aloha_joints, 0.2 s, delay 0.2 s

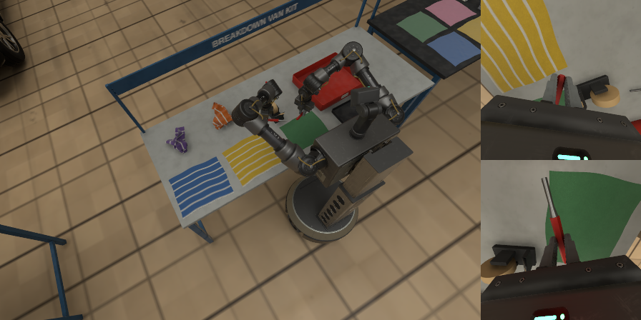R joints 114 2 -103 108 -71 19 88, 434 -13 95, 0 0 -100, -95 -31 0, 15. L joints 126 27 -118 113 -73 22 45, 496 231 143, 5 7 -100, 82 -58 0, 15. Torso joints 605. Base. Camera -282 697 1407, 43 -15 -89, -48 -87 -9
[2.205, 0.478, -2.064, 1.964, -1.267, 0.389, 0.786, 0.14, 1.995, 0.040, -1.804, 1.892, -1.234, 0.334, 1.539, 0.14, 0.605, 0.000, 0.000, 0.000]

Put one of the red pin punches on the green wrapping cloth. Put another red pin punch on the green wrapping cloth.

[2.230, 0.508, -2.095, 2.144, -1.204, 0.360, 1.193, 0.09, 1.915, -0.036, -1.779, 1.970, -1.232, 0.233, 1.943, 0.09, 0.605, 0.000, 0.000, 0.000]
